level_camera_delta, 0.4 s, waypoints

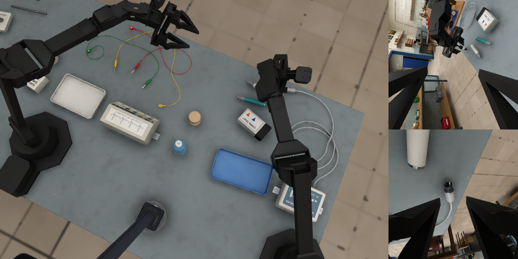R 324 1053 465, 52 85 10, 16 -21 97, 34. L -10 858 531, 90 39 -20, -42 90 -14, 66. Camera 1106, 0 96 27, 100 0 0

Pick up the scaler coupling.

R504521499499499500500 L500500500500500500500
